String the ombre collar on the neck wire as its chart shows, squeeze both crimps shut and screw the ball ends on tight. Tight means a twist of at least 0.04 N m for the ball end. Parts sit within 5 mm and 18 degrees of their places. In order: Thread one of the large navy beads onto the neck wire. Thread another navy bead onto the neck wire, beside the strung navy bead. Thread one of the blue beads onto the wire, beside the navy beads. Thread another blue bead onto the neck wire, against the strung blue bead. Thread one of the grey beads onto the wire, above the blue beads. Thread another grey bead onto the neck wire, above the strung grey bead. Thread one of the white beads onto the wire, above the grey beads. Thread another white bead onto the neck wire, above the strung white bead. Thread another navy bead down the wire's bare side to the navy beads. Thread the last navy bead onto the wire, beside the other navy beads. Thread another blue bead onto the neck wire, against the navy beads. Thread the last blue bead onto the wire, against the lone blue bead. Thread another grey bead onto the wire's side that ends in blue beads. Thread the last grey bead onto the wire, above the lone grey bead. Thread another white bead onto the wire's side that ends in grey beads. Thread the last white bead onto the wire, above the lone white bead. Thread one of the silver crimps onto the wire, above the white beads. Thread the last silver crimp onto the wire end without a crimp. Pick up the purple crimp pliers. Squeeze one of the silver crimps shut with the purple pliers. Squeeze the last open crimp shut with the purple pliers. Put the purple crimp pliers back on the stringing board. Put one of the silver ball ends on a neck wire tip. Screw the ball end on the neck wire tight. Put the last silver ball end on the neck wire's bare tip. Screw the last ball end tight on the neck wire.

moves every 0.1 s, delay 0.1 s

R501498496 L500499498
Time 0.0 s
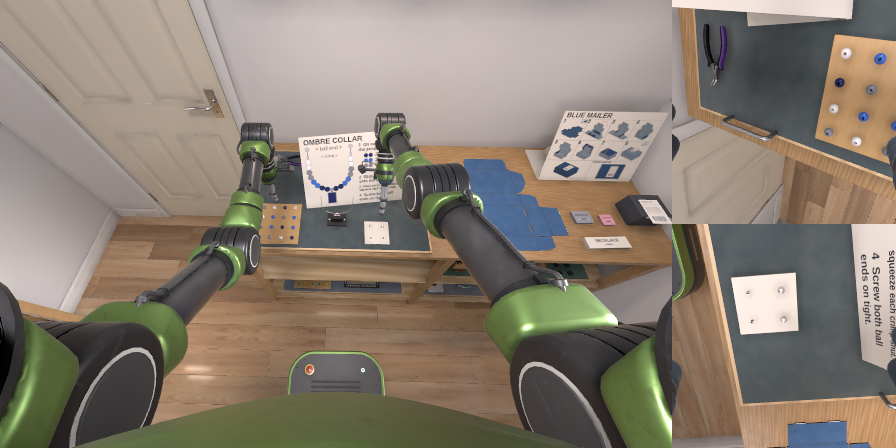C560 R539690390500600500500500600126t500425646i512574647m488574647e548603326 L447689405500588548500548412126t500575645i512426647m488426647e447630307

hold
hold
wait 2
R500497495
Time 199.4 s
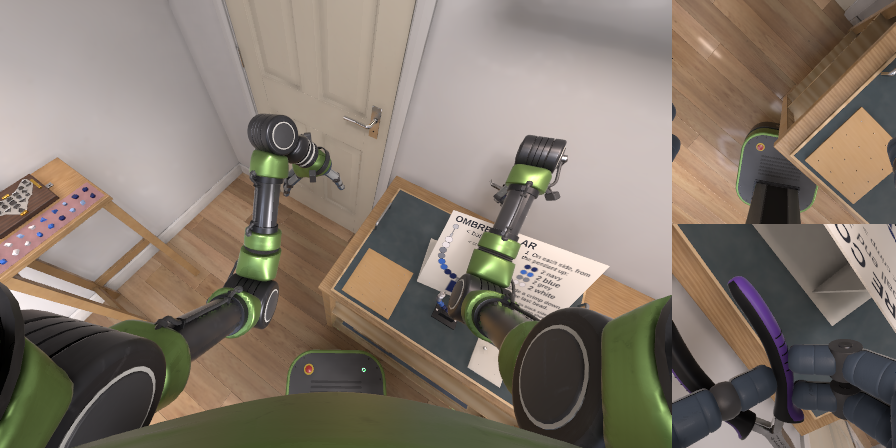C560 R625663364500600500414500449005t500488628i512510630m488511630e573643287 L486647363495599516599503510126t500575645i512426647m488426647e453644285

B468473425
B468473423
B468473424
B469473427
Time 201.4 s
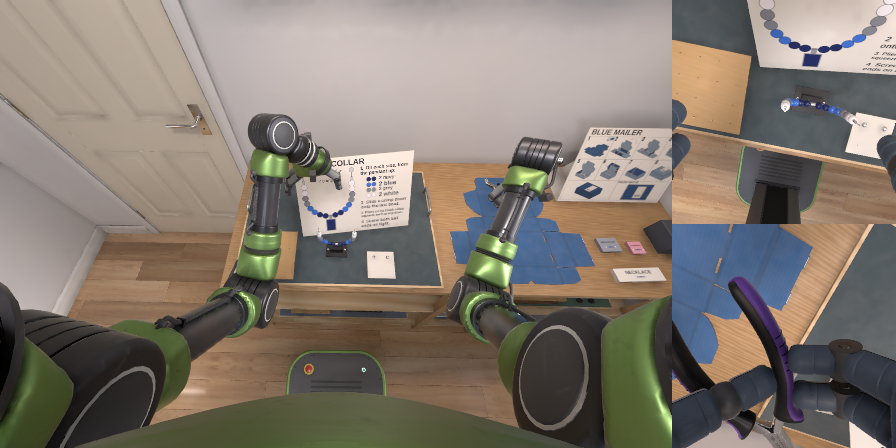C560 R620665367495600505414498449005t500488628i512510630m488511630e575644284 L486647363495599517599503510114t500566646i512435647m488435647e456644286

R444510517516505519500 Lt500488500i500511500m500511500
R440507517517505521500t500506497m500497500 Lt500488500i500511500m500511500
R438504516517506523500 Lt500489500i500511500m500511500
R436501514516506525500 Lt500499500i500500499m500500499
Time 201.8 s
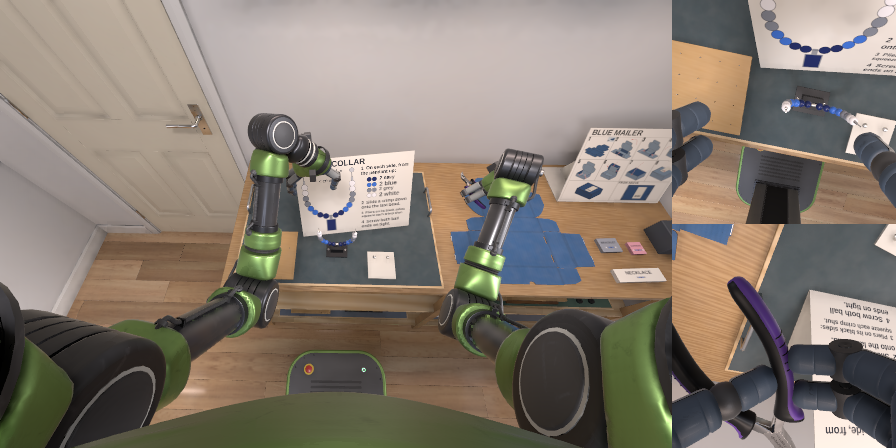C560 R600668373473593525413488453005t500488628i512510630m488511630e571647277 L486647363495599516599503510086t500552646i512448647m488449647e456644285

R436497513515506527500i500495498m500495498 Lt500496500i500503500m500503500
R436493512514506528500 Li500503500m500503500
R437489511513507529500 Lt500496500i500505500m500505500
R439486508511507529500 Lt500500499i500501500m500500499
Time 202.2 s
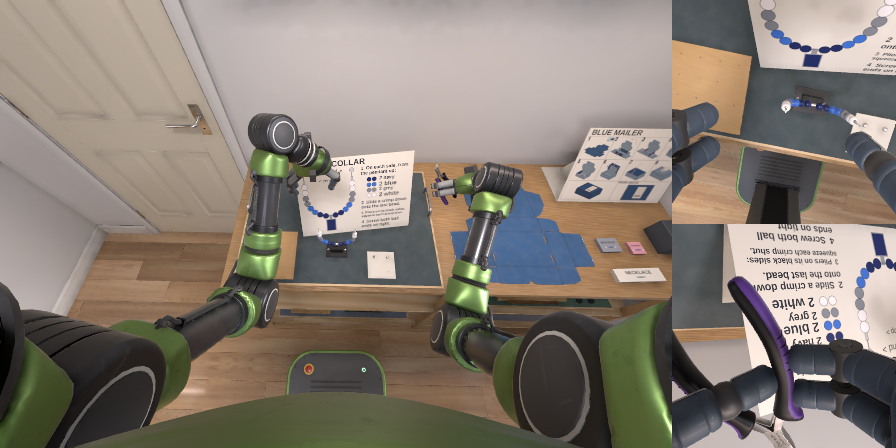C560 R576667379448573544416467456005t500488628i512510630m488511631e566650270 L486647363495599516599503510078t500547646i512453647m488453647e456644286

R442484506509507530500 Lt500496500i500503500m500503500
R445482504507507530500 L499499499t500498500
R448481503506507531500 Lt500496500i500503500m500504500
R451480501504506531500 Lt500501500i500501500m500501500
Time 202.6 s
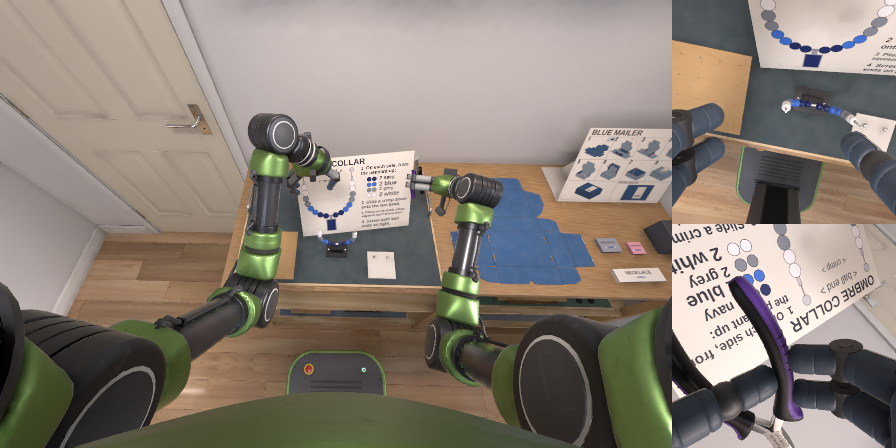C560 R555661382431545556429443459005t500488628i512510630m488511631e562652264 L486647363495599516599503510072t500545645i512455647m488456647e456644286

R455479500503506531500 Lt500501500
R458479499501506531500 Lt500501500
R461479499499506531500
R464480498498506531500
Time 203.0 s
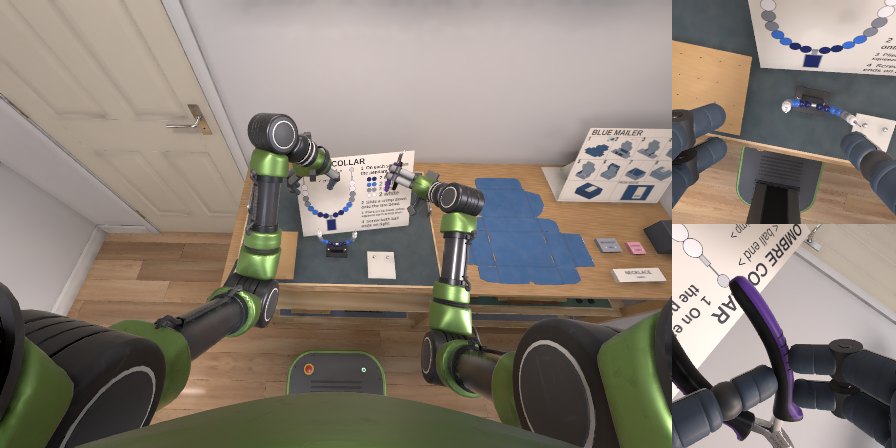C560 R539653382424515563453420462005t500488628i512510630m488510631e560653259 L486647363495599516599503510071t500545645i512456647m488456646e456644286

R468481497497505531500
R471483496495505531500
R474485497494505530500
R476486497493504530500
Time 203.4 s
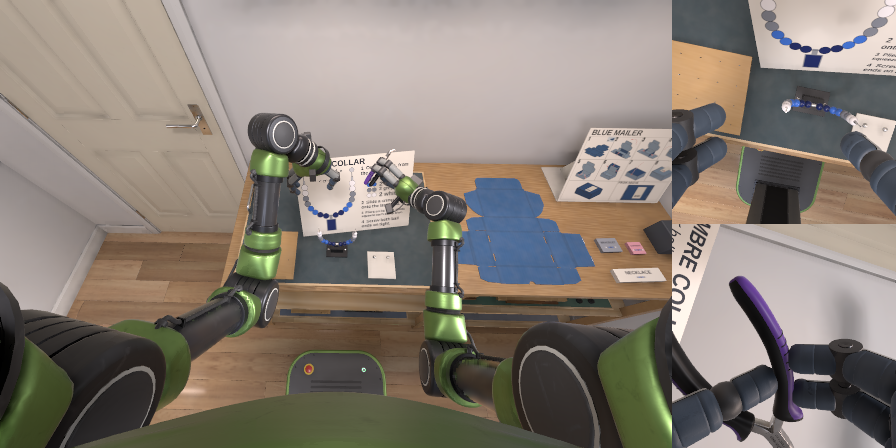C560 R527646382428489568485406469005t500488628i512510630m488510631e558654254 L486647363495599516599503510071t500545645i512456647m488456646e456644286

R478488497492504530500
R480491497490504530500
R481493497489503529500
R482496497488503528500
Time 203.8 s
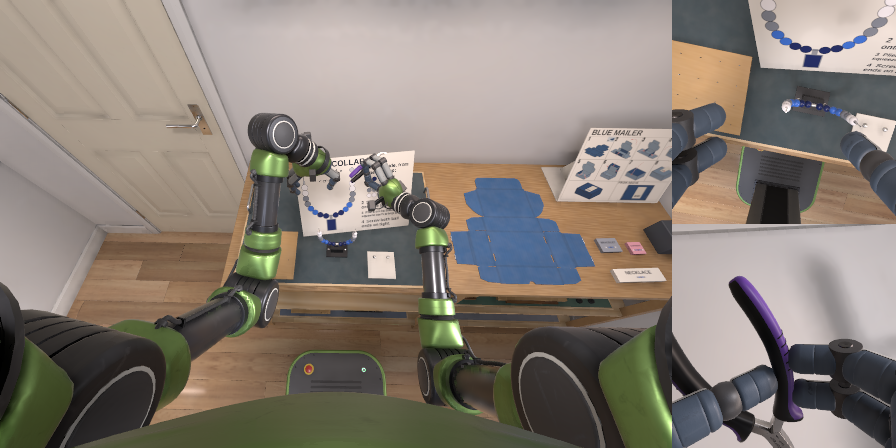C560 R520641382439472575520404480005t500488628i512510630m488510631e558654251 L486647364495599516599503510071t500545645i512456647m488456646e456644286

R484499497487503528500
R485501497487503528500
R485503498486502527500
R486506498485502527500
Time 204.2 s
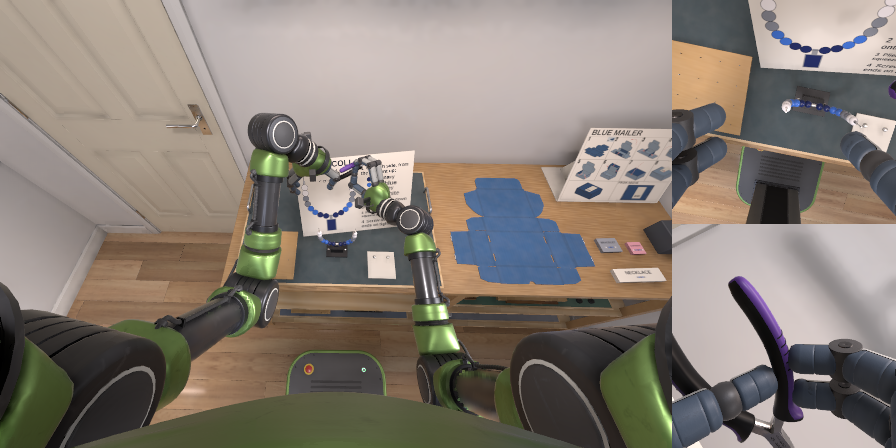C560 R514641381454466582552415494005t500488628i512510630m488510631e557654249 L486647364495599516599503510071t500545645i512456647m488456646e456644286

R486510498484502526500t500505498i500495497m500495497
R485512497483501526500
R485515496482501525500
R485518496482501525500
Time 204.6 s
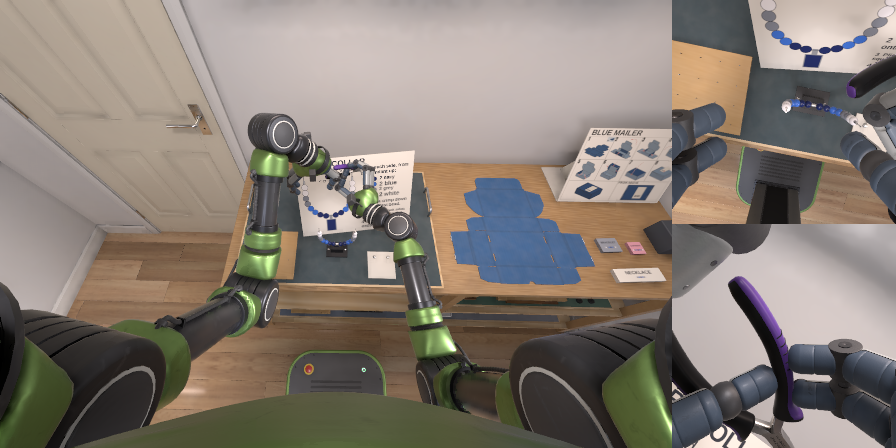C560 R509645381466471590577437509005t500488629i512510630m488510630e557654247 L486647364495599516599503510071t500545645i512456647m488456646e456644286

R484520495481501525500
R483523495481501524500
R483525494480501523500
R482528493479501523500
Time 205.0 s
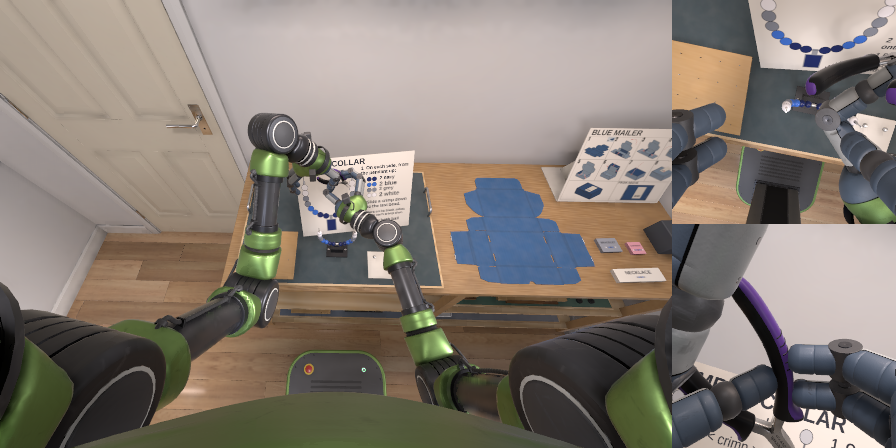C560 R504653380475485596592467519005t500488629i512510630m488510630e557654246 L486647364495599516599503510071t500545645i512456647m488456646e456644286

R481530491479501523500
R480533489478501522500 L500501500
R480537486478501522500 L500507505
R480539484478501521500 L500515511501501500500
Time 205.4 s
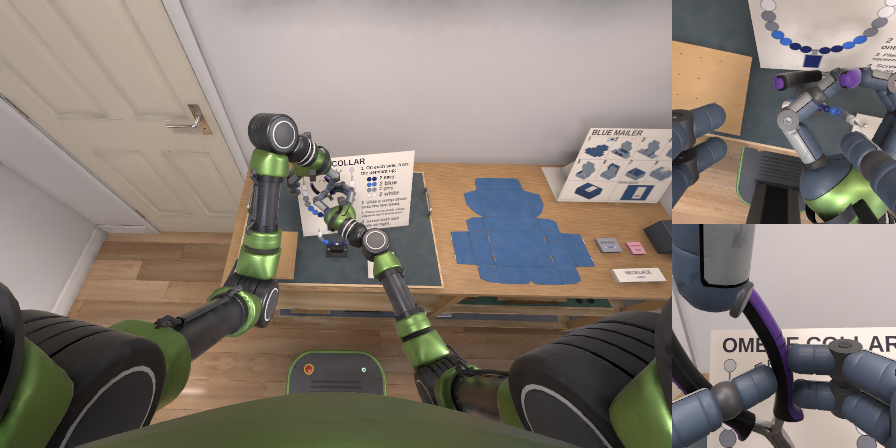C560 R497665377478505597597500522005t500488629i512510630m488510630e557654246 L486647364495599516599503510071t500545645i512456647m488456646e456644286

R482539483480501518500 L499528513
R485536484483501514500 L498538511
R491530486488501509500 L498538507
R496522488493501505500 L498530504
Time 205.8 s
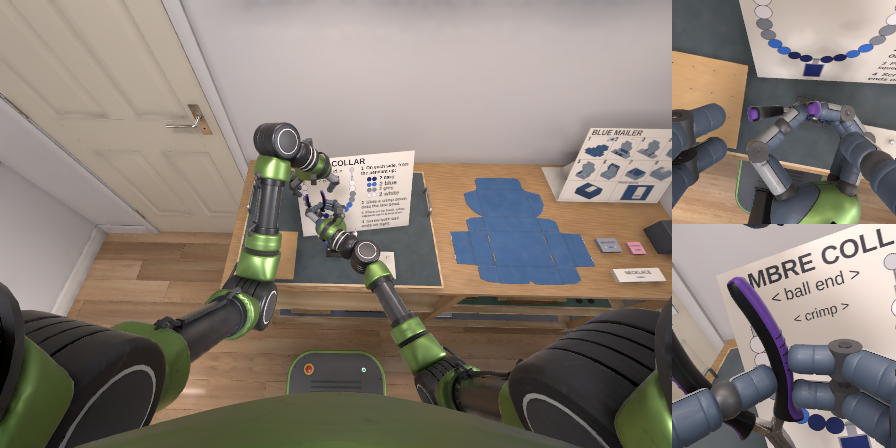C560 R491680371476524594595526517005t500488629i512510630m488510630e557654245 L485658368495598517600503509071t500545645i512456647m488456646e456645284

R500511493497500502500 L499517501
R501504496
hold
R500500499
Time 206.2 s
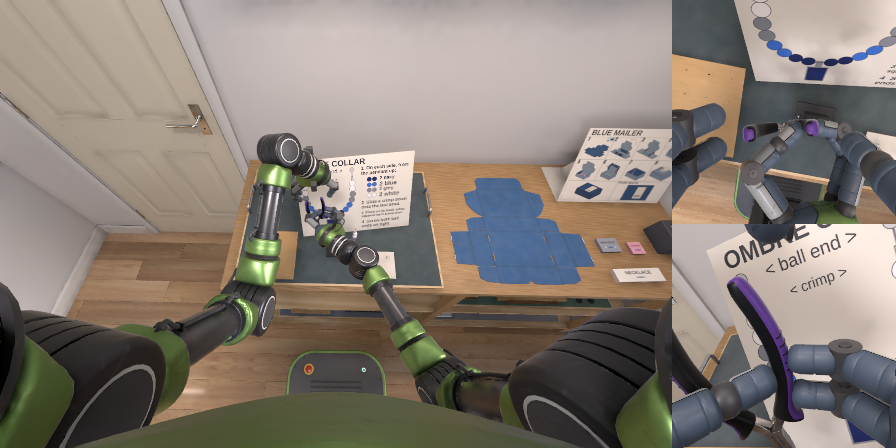C560 R490684369476527593594530516005t500488629i512510630m488510630e558654244 L485664370496598517600503509071t500545645i512456647m488456646e455646282

hold
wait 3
L501499498
R501499499
hold
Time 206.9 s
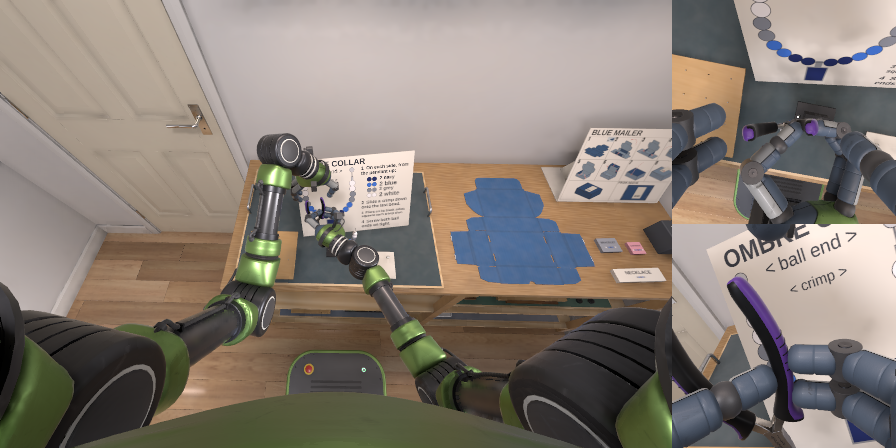C560 R490685369476527593594530516005t500488629i512510630m488510630e557654244 L485664369496598517600503509071t500545645i512456647m488456646e455646282

hold
hold
R500499497 L501500497501499501500
R500499496 L501501495502498501500
R500499496 L501502495503497501500
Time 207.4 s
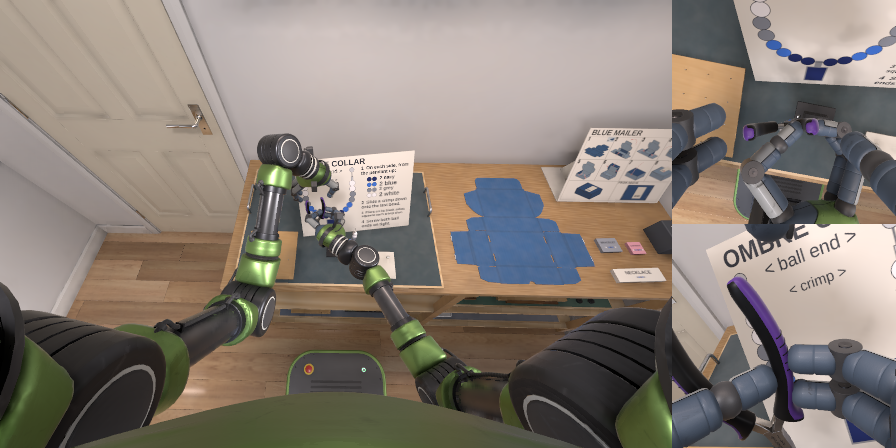C560 R490685369476527593594530516005t500488629i512510630m488510630e558654244 L485664369495598517600503509071t500545645i512456647m488456646e455646282

L501502495503497501500
hold
hold
hold
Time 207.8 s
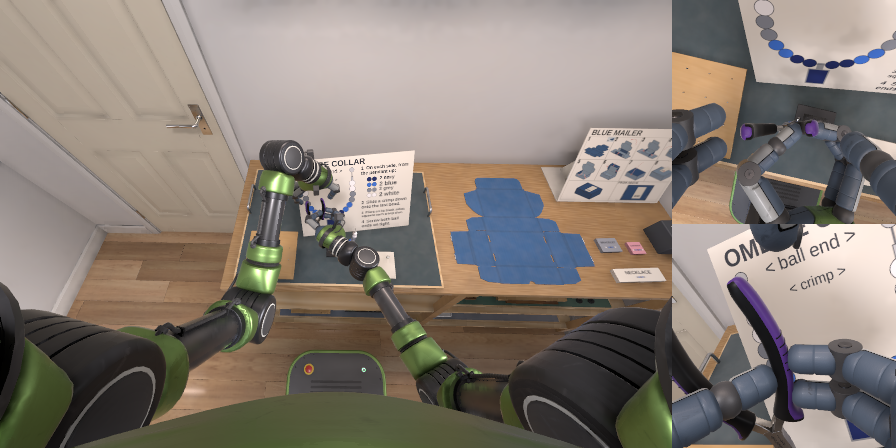C560 R490684368476527593594530516005t500488629i512510630m488510630e558654244 L486665368493598520599504512071t500545645i512456647m488456646e455647279

R500499499 L499506499
R500499498 L499513499
R500499497 L500516499
R500499496 L500513499
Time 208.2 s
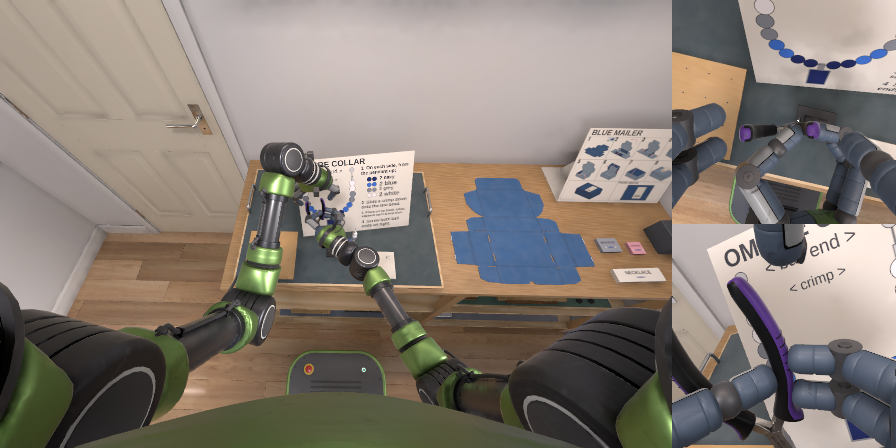C560 R490684368476527593594530516005t500488629i512510630m488510630e558654243 L486667368493598520599504513071t500545645i512456647m488456646e455648278

L500507499
R500499497
Ri500496498m500494496
hold
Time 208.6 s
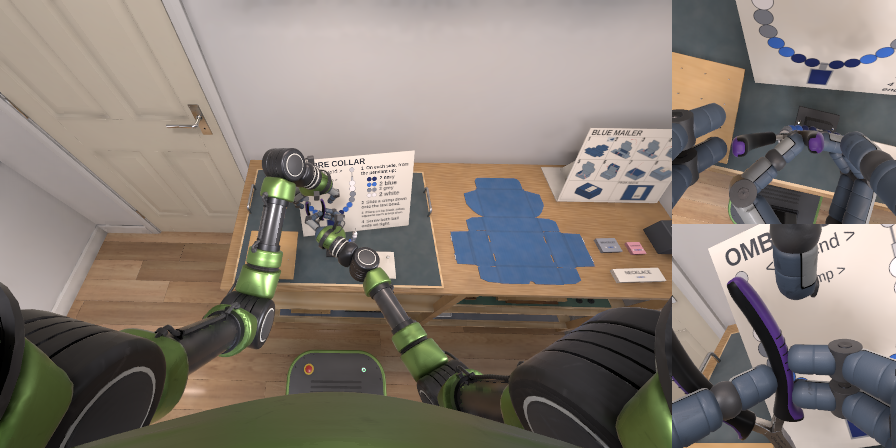C560 R491684368476527593594530516005t500488629i512510630m488510630e558654243 L486670368493598520599504513071t500545645i512456647m488456646e455648277

hold
hold
hold
R500499500 L500500500500501500500
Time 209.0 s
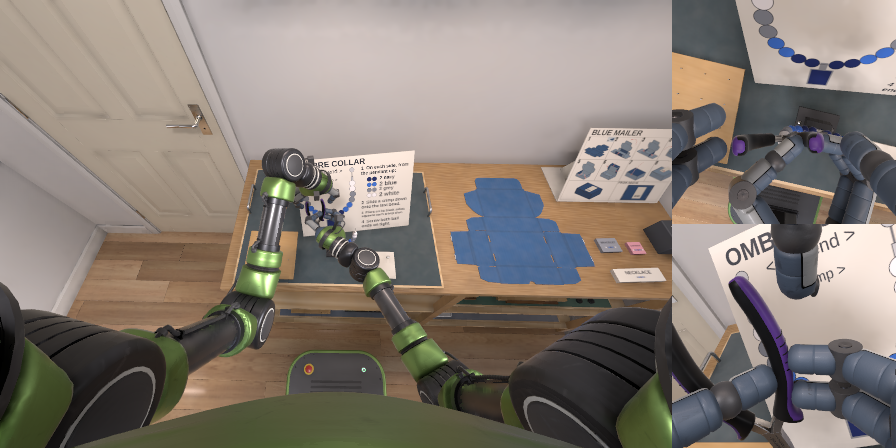C560 R491684367476527593594530516005t500488629i512510630m488510630e558654243 L486671368493598520599504513071t500545645i512456647m488456646e455648276

R500500502 L500500501500502501500
L500499502
hold
R500499499
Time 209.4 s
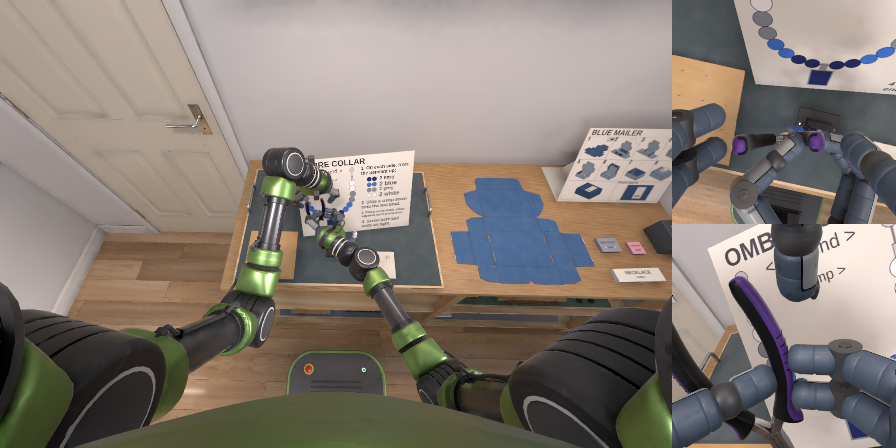C560 R490685368476527593594530516005t500488629i512510630m488510630e558654244 L486671369493598520599505511071t500545645i512456647m488456646e455648277

hold
L500499498
hold
hold
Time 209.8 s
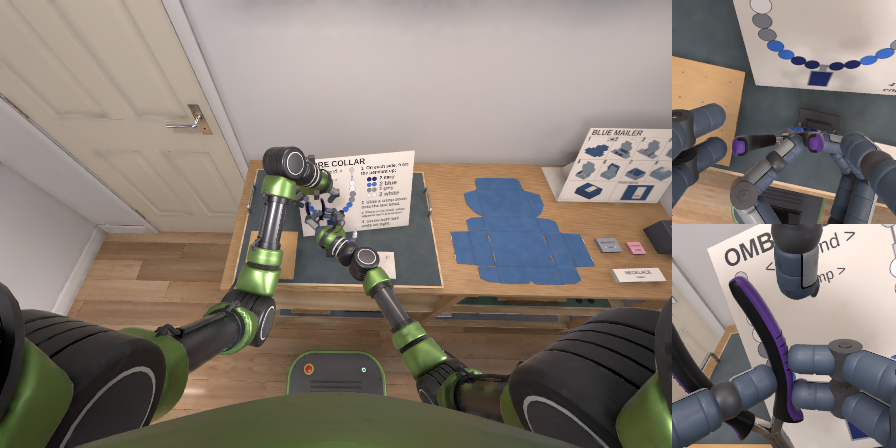C560 R490684368476527593594530516005t500488629i512510630m488510630e558654243 L486671369493598520599505511071t500545645i512456647m488456646e455648277

R500499500 L500500501499500499500
R500500501 L499500503498500499500
R500500501 L499500503
hold
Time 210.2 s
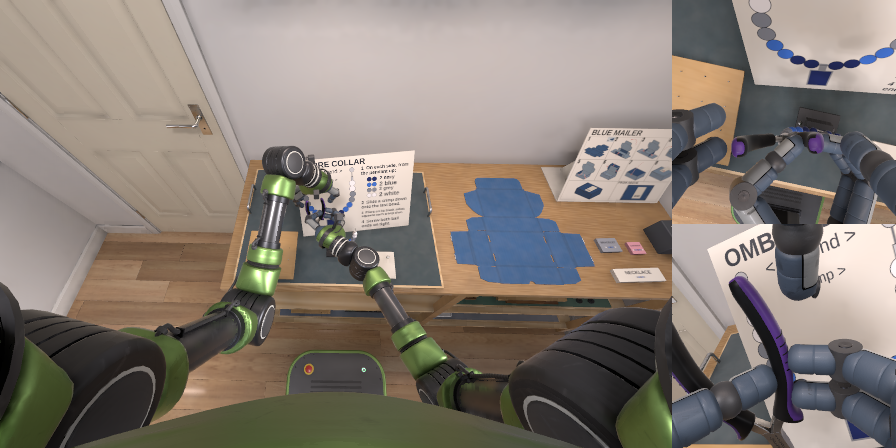C560 R490685369476527593594530516005t500488629i512510630m488510630e558654244 L486671370494598519599504511071t500545645i512456647m488456646e455648278

L500500499499500500500
R500499499
hold
hold
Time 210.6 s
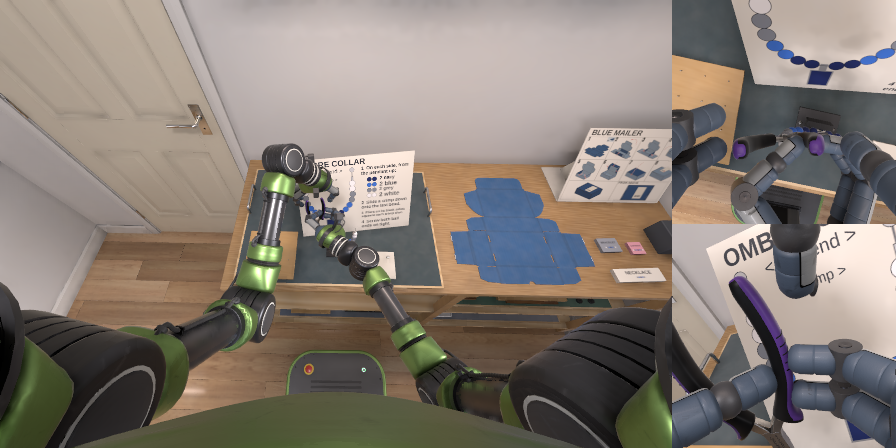C560 R490685369476527593594530516005t500488629i512510630m488510630e558654244 L485671370494598518599504511071t500545645i512456647m488456646e455647279

L501499497
R500499498 L501499495
R500499497
hold
R500499497
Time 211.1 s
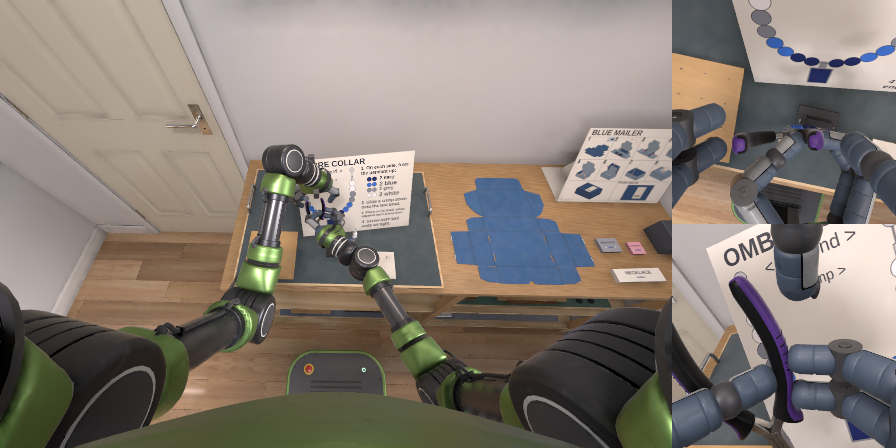C560 R490685369476527593594530516005t500488629i512510630m488510630e558654244 L486671369494598518599504511071t500545645i512456647m488456646e455648278

R501499497
L500500499
hold
hold
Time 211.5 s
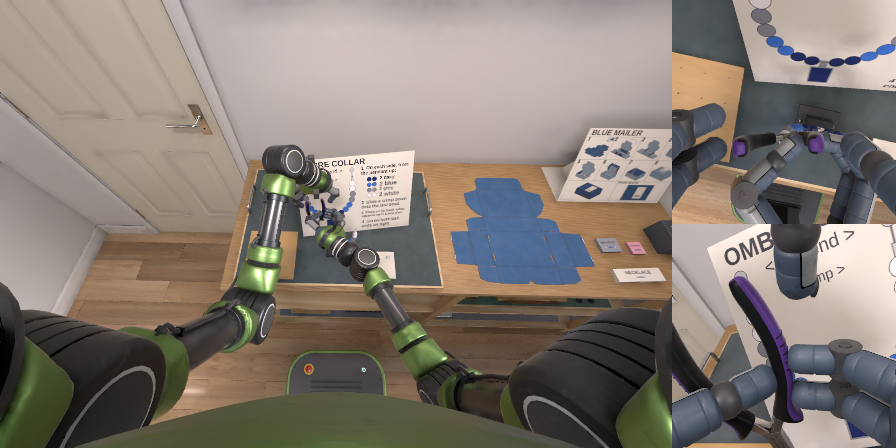C560 R491685368476527593594530516005t500488629i512510630m488510630e558654243 L486671369494598518599504511071t500545645i512456647m488456646e455648279

hold
hold
hold
hold
